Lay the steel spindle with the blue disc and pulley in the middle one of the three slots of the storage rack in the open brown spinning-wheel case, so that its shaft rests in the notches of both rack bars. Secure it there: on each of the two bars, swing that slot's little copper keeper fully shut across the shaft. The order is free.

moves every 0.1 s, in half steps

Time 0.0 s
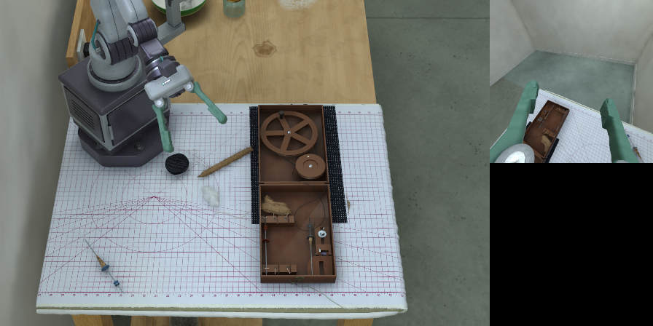C553 R470800490545548424412537471100

R500500500500500500460
R487518497512508498500
R465546491528520496500
R452564487542530494500
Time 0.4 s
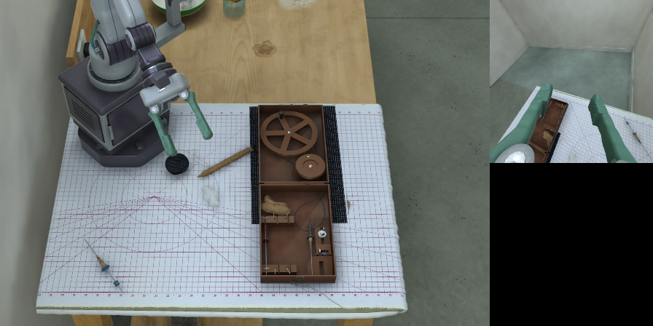C553 R466807489539557428410542486060

R451570488549538490500
R453564489547540490500
R459552490541538492500
R462544492538538494500
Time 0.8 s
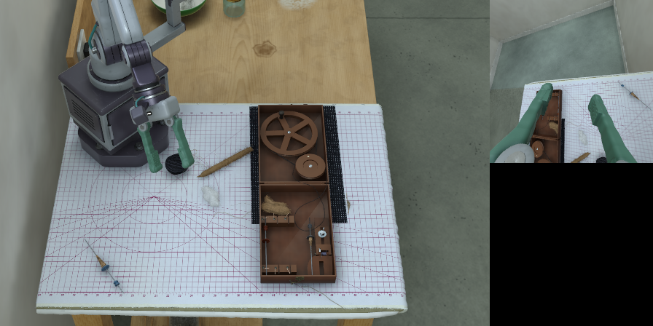C553 R457820487525578442416547527060

R462544492538542496500
R462546492538544496500
R464546493538546496500
R466544493536548499500
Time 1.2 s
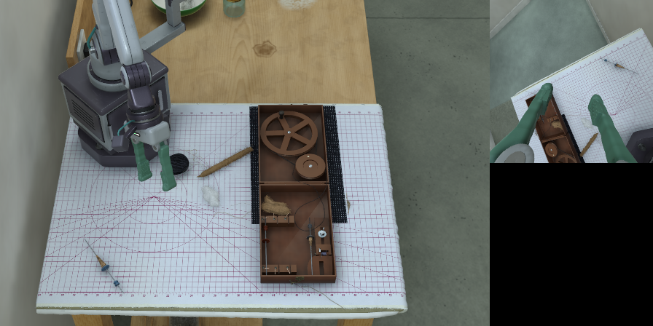C553 R448830485510592461433535566060

R468542492535550503500
R468542494534550505500
R468542494530552508500
R468542494529552512500
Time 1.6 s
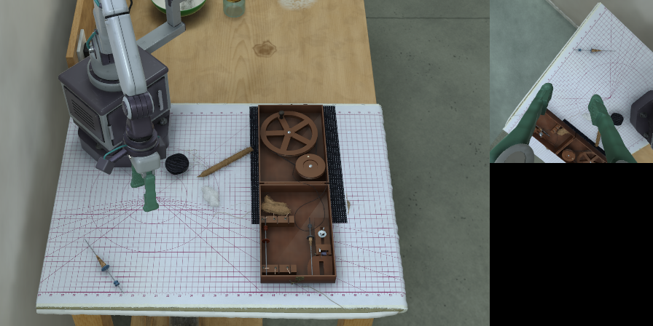C553 R441839484494599485464512592060

R468542494528552515500
R468542494526552517500
R468542494522552520500
R468542492521552522500
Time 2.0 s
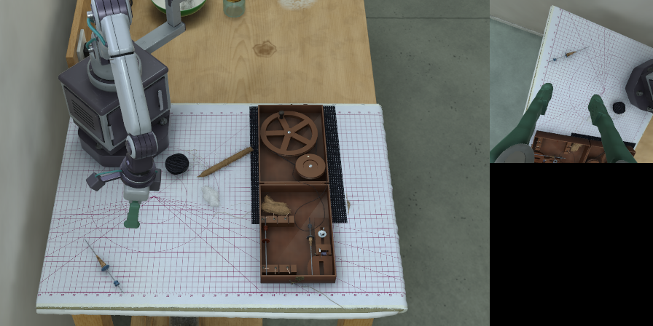C553 R434849483479597510502491600060

R468542492520552527500
R468544494516550529500
R468546494515548532500
R466548495513548534500
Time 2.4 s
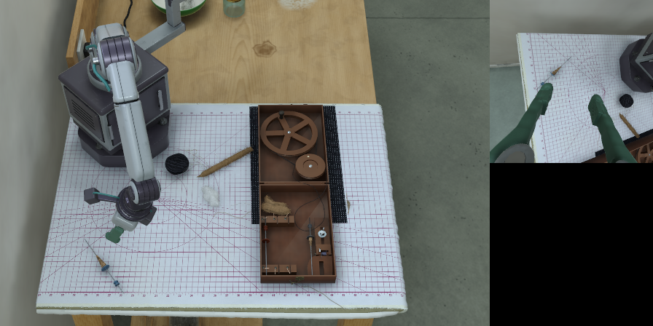C553 R427859481466588533542483589060

R466550495509546535500
R466552495507542535500
R466554495507538533500
R469556498506534531500
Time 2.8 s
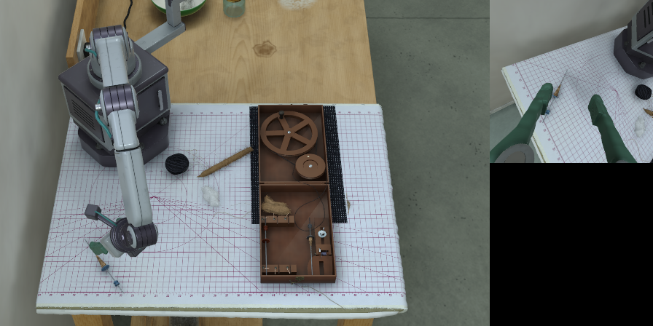C553 R420869481458577549568492572060

R471556500503528526500
R476552503504520518500
R483542506504510509500
R489532506503504504500
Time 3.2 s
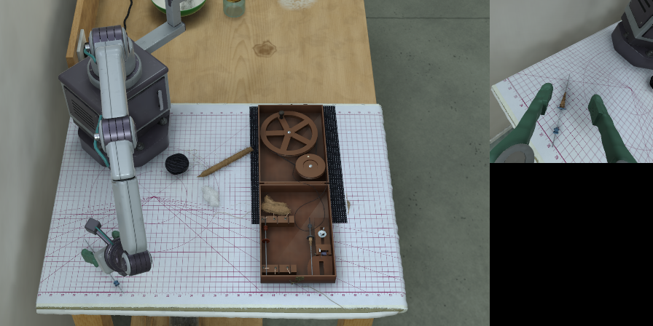C553 R415881482456568559580500560060

R496518503
hold
hold
R492522502500500498464
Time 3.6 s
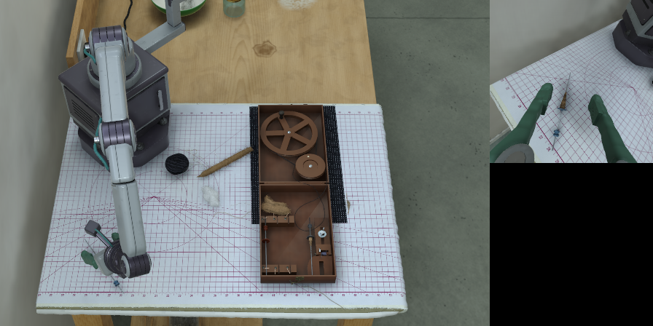C553 R415883482456568559580500560060

R483544506
R482552510
R486548509
R491540506
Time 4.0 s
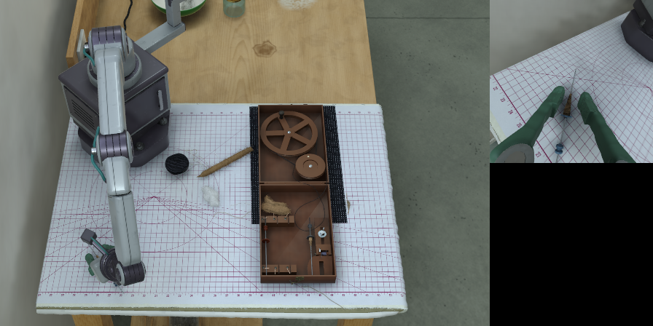C553 R411894484457568559580499560024

R497530505
R498516502
hold
hold
hold
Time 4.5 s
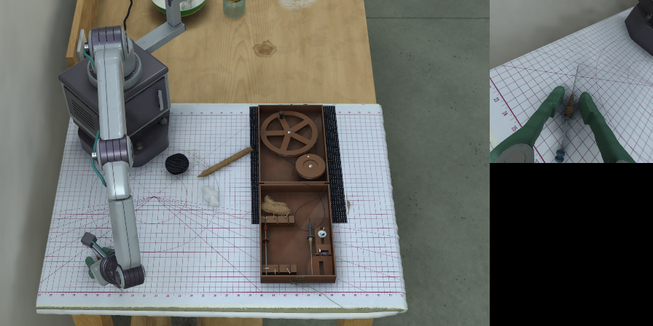C553 R411897484456568559580499560024

R500500500500500500483
hold
hold
hold
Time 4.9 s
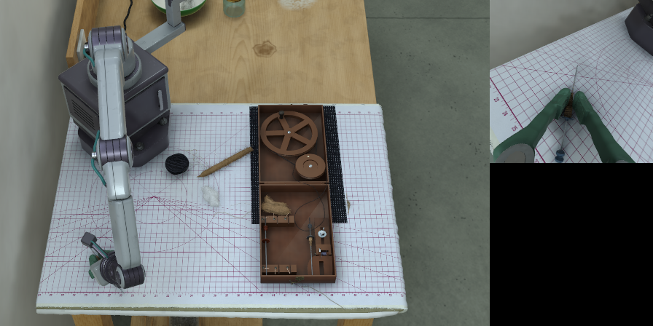C553 R411897484456568559580499560006

hold
hold
R508476500500498500500
R518454500498492500500
R526454499493482497500
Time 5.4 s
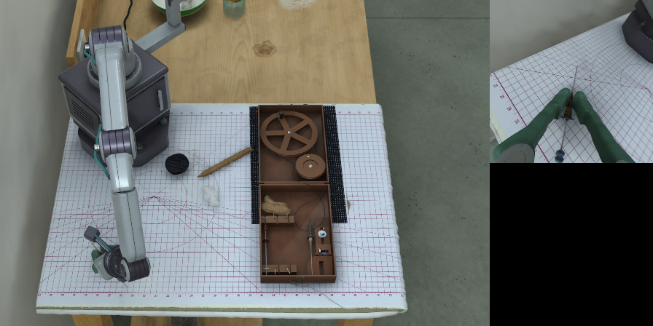C553 R413890484454569556577500564006

R533464499491474494500
R537470501490470492500
R539476500488466490500
R542480497485462487500
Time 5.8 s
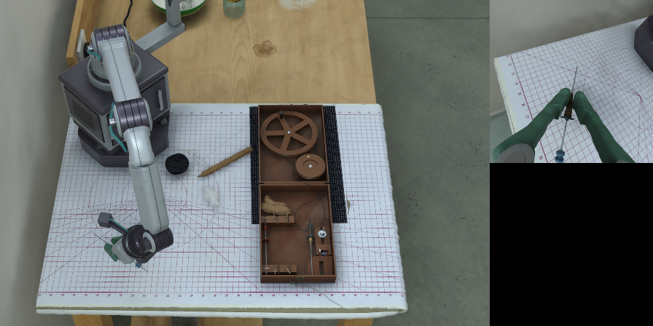C553 R420885484448576540562502578006

R546482497485460485500
R551484498486456482500
R555484499486452480500
R561486498487448476500
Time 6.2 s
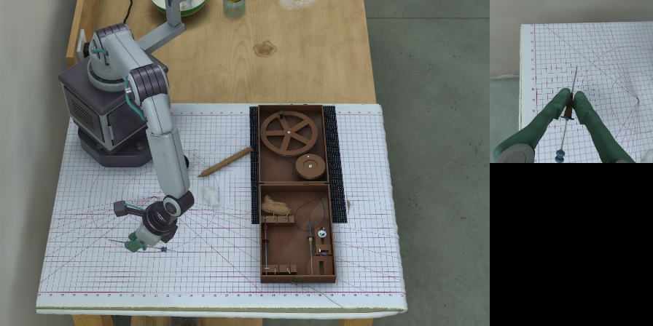C553 R433881484451587509528506596006

R565488499489444476500
R569488500491442477500
R571488500494442481500
R573490499495440487500
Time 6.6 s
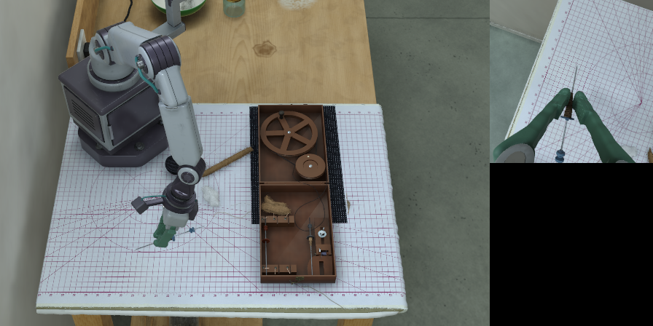C553 R446878483465593487491510599006

R574494501496438491500
R574494503498438498500
R574494503497438505500
R574496501494438509500
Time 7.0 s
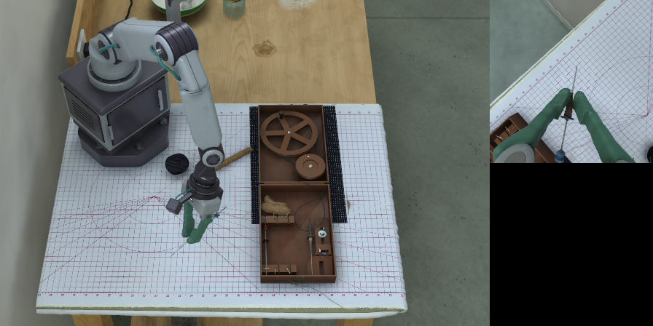C553 R465877484478593470441512580006

R574500501493440514500
R576500501490440518500
R578500500488442521500
R582504500484442522500
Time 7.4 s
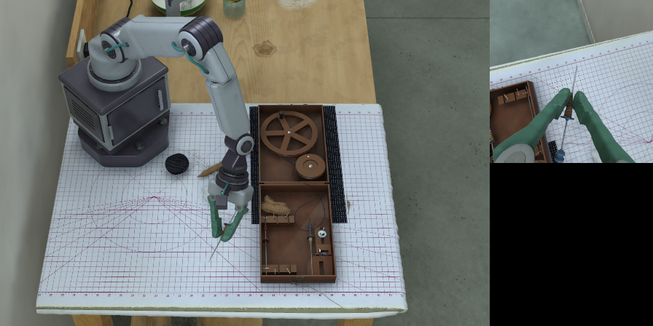C553 R482877484482587453411506545006

R588508500482444520500
R598512502479448517500
R603518503480452512500
R589524504485466505500
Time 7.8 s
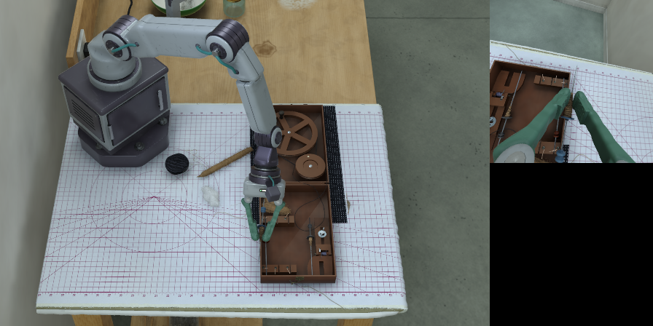C553 R503881485494577437400498508006

R566528503491482498500
R543530501497492496500
R525530501500496498500
R510520500
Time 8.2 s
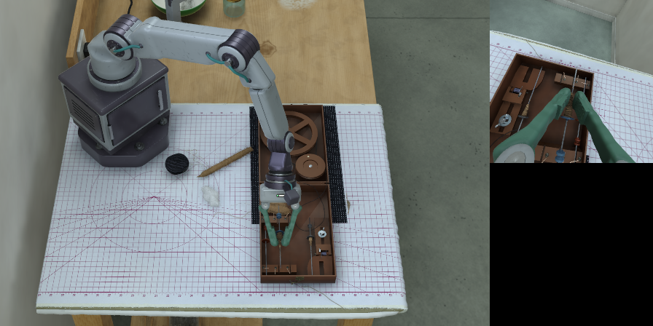C553 R511887485498575434400499502006

hold
hold
hold
R498510500
R496522501
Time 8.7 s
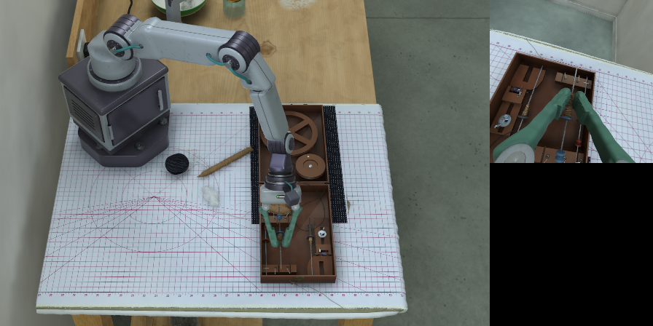C553 R511888485499575434400500502006

R496526501
R498520500
R498512500
hold
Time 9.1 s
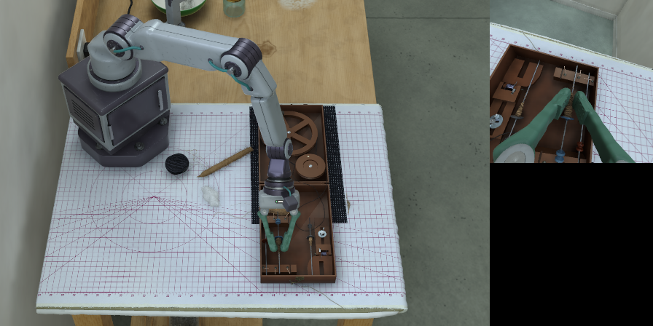C553 R510893485499575434400500502006

R500500500
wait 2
R500502498
R499504496
R499508496
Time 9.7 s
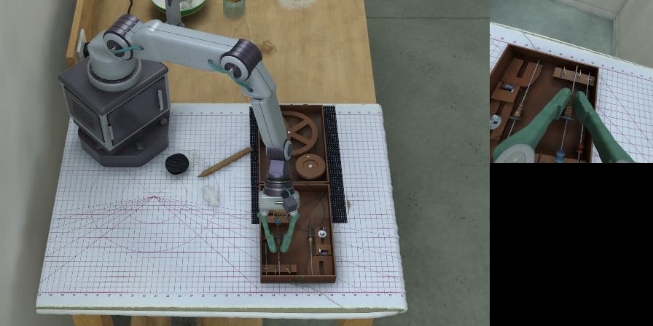C553 R510893485499576434400500502006

R500508498
R500508500
R500506500
R500506500
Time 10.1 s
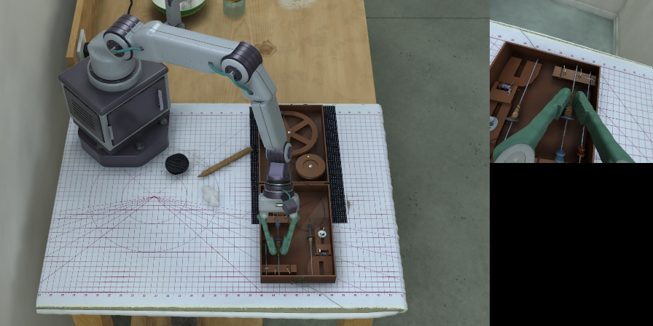C553 R510895485499576434400500502006

R500506500
hold
hold
hold
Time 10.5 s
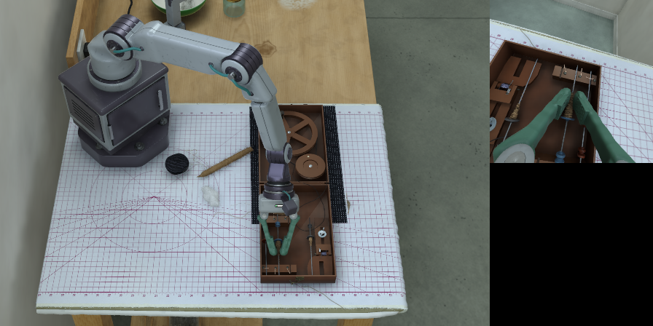C553 R510895485499575434400500502005

hold
R500500500498500500508
hold
hold
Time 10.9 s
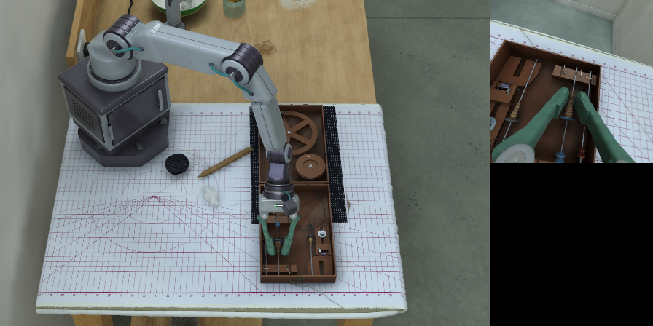C553 R510895485499575434400500502014

hold
hold
hold
R499480494500500498500
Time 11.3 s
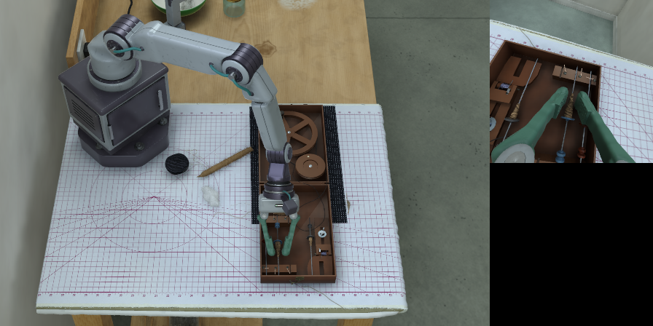C553 R510895485499575434400500502014

R499460486497500495500
R500458469489500488500
R499468455482500483500
R498488449482500483500
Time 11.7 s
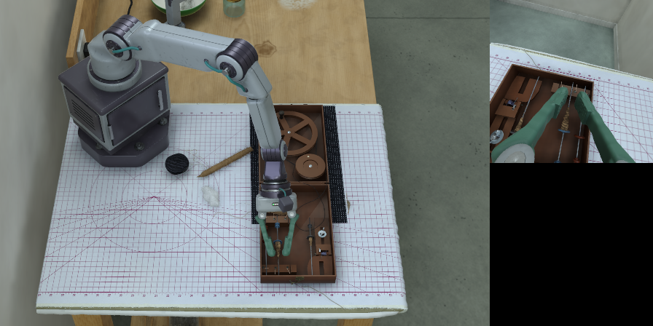C553 R510887478505570428400508501014

R498506451485500487500
R499518467490500492500
R501522484
R501518494
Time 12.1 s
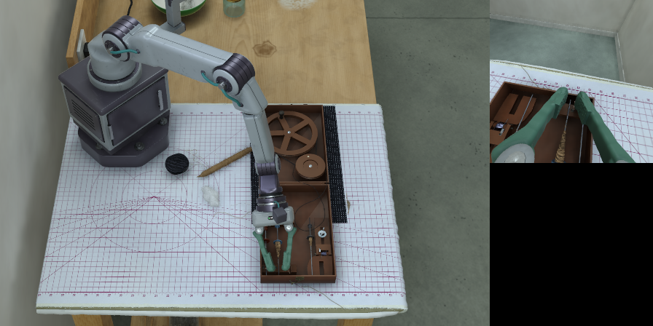C553 R510890471509564424401515501014

R500512498
R498506500
hold
hold
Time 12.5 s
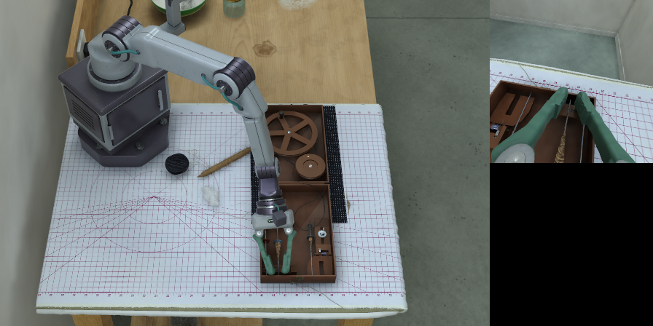C553 R510892471509564423401515500014

R500502500
hold
hold
R500500500
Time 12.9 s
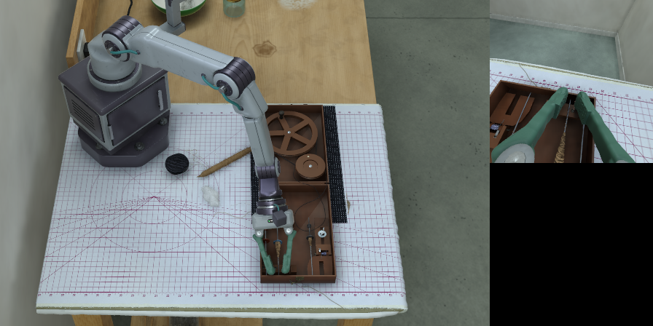C553 R510892471509564423401515500014

R500498500
R504498499
R510498498
R512500500
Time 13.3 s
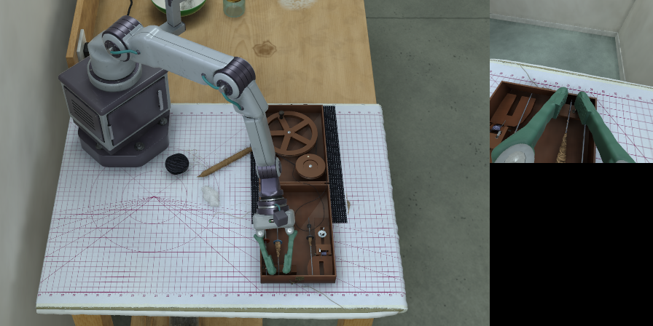C553 R510892470509564424401515501014

R515500501
R516500501
R516502501
R513502505
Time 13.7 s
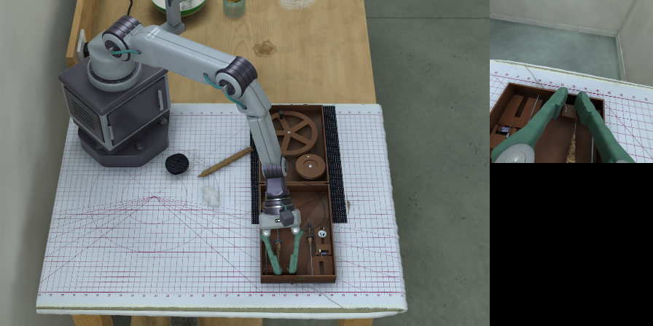C553 R514892470509564423401515501014

R508502511
R504502507
R501502504
R500498502
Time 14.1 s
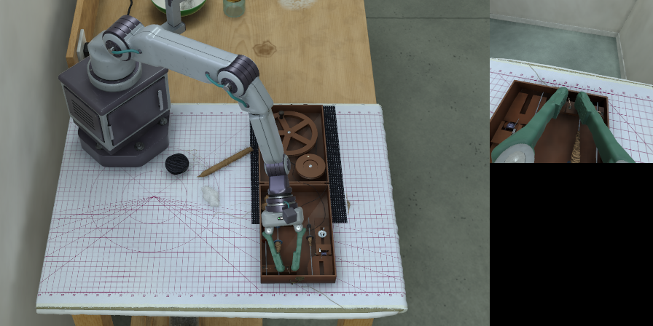C553 R515892472509564423401515500014

R500492502
R498484513
R496478531
R493478557
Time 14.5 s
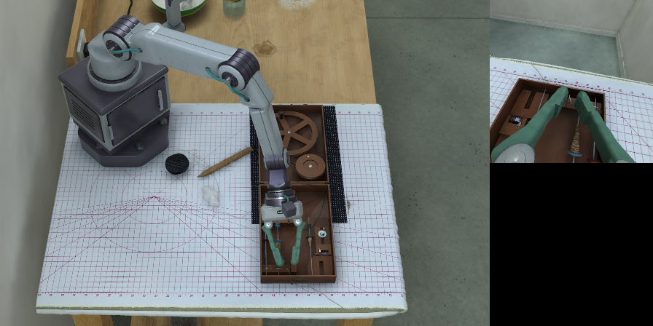C553 R515888475509564424401515500014

R490484580502502500500
R489492594
R488500599
R488508590
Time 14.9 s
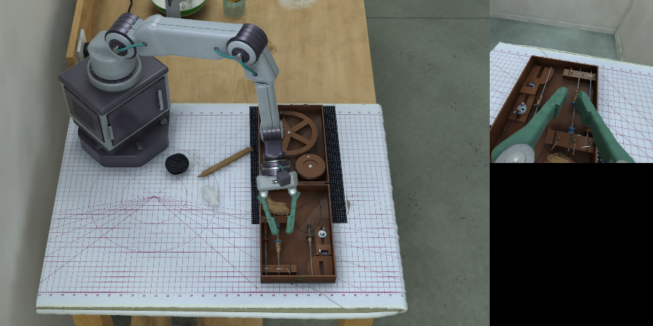C553 R512886495509564424401515501014

R491514573
R494518550
R496522531
R497520517
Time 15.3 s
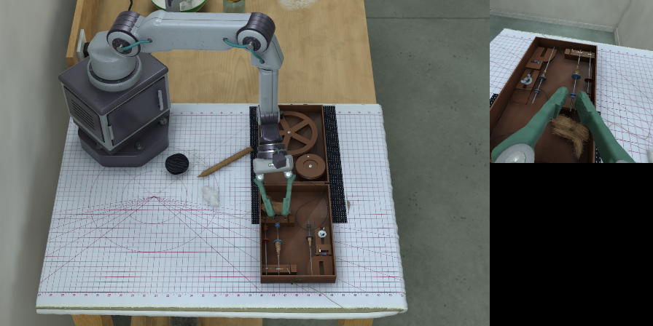C553 R511890507509564424401515501014

R499514506
R500508500
hold
hold
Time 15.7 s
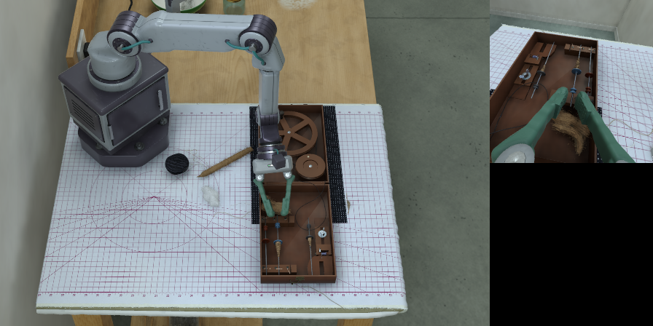C553 R511891508509564424401515501014

R500502500502500500500
hold
R500500500
R502498500
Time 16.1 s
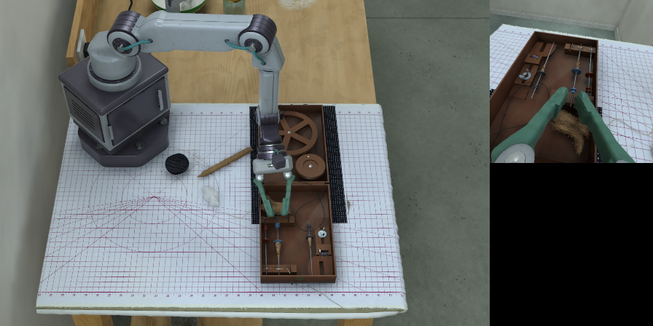C553 R511891508509564424401515501014

R504498499
R504498499
R508498500
R514500499
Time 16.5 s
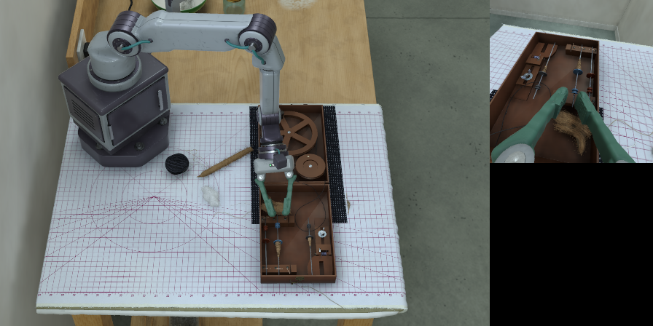C553 R512891508509565424401515501014

R516500499
R516502497
R511502492
R506502489
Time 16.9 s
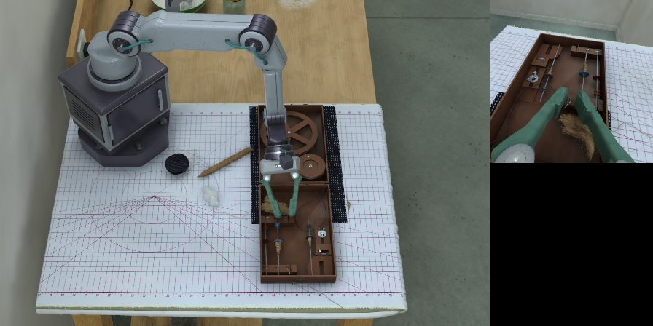C553 R515891507509564424401515501014

R502500489
hold
R502496498
R500490498
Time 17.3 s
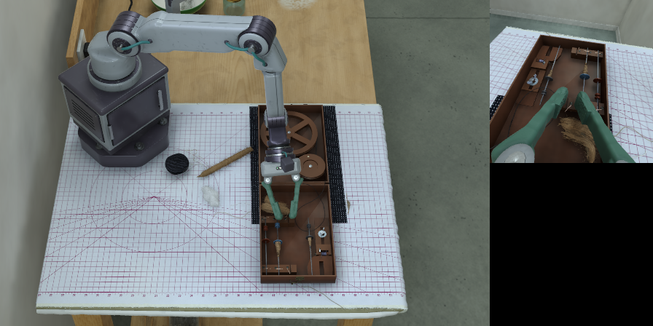C553 R515891505509565424401515501014

R498478498
R498468498
R498474500
hold
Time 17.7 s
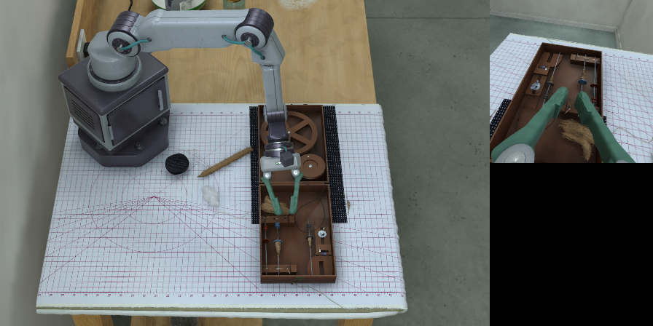C553 R515886505509565424401515501014

hold
hold
hold
R502482500500500500540
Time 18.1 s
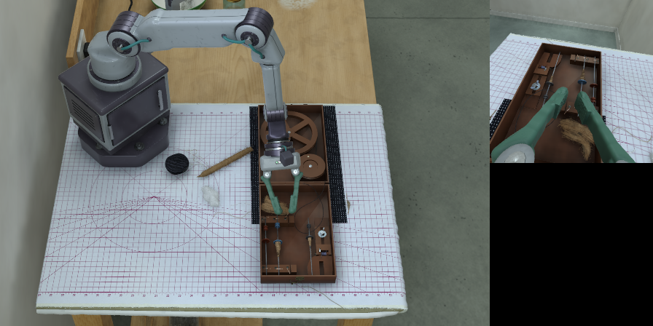C553 R515885505509565424401515501014

R502466500500500500540
R505466503500500500540
R506472507500500500540
R505484505500500500540
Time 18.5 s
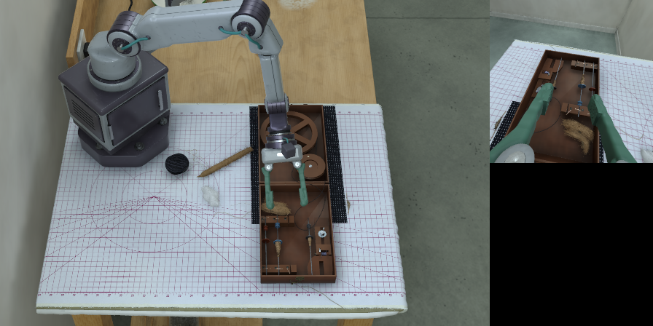C553 R516879506509565424401515501067

R502496502500500500533
hold
hold
hold
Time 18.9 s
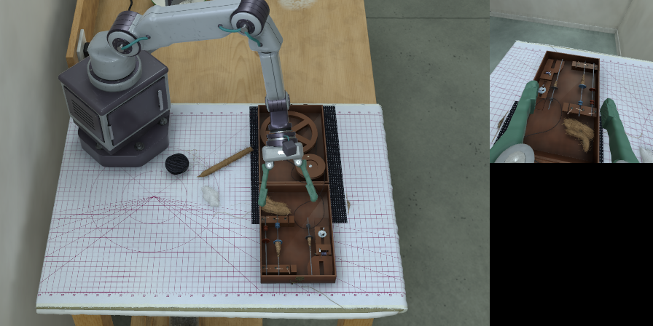C553 R516878506509565424401515501100

hold
hold
R497500476500500500460
R498502449500500500460
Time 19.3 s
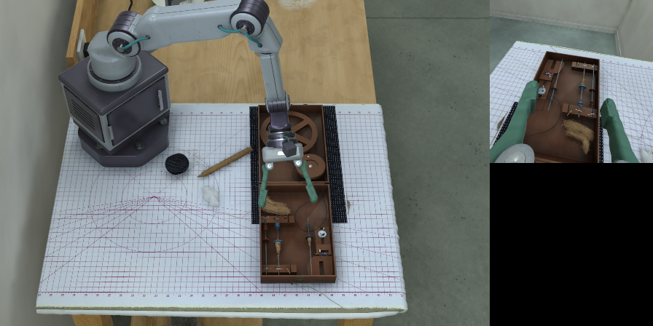C553 R516878504509565424401515501097

R497510425498500500460
R496520409498500500460
R494528403500500500460
R495532405500500500472
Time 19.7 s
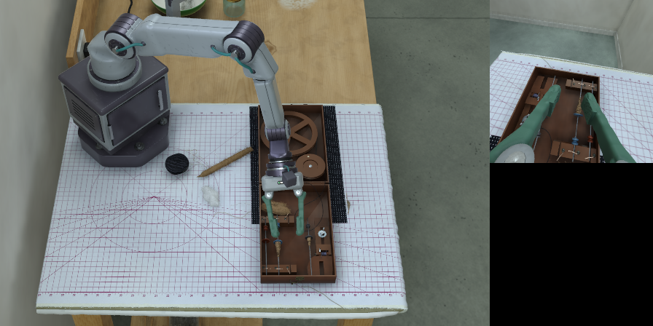C553 R515881488508564424401515502036

R496532419
R497530437
R500530461
R499528478
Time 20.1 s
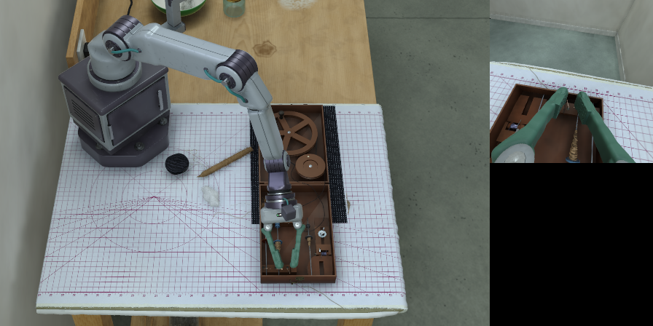C553 R514889471508564424401515502014

R500520492
R500512498
R500506500498500500500
hold
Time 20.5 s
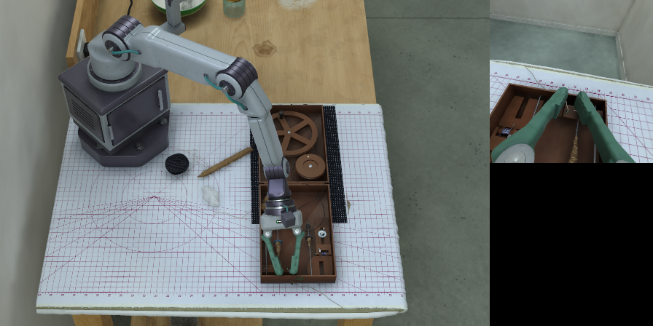C553 R514892470508564423401515501014

hold
hold
hold
R502500502
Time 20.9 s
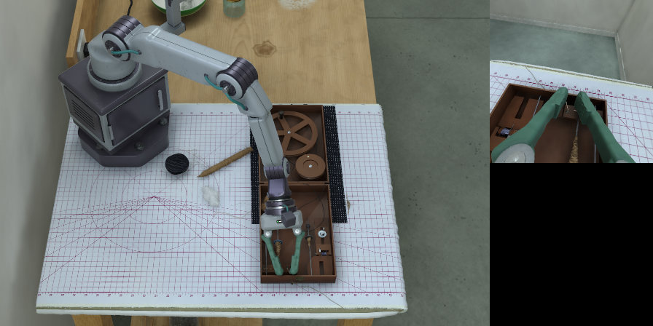C553 R514892470508564423401514502014

hold
R505500503
R505500505
R503500505
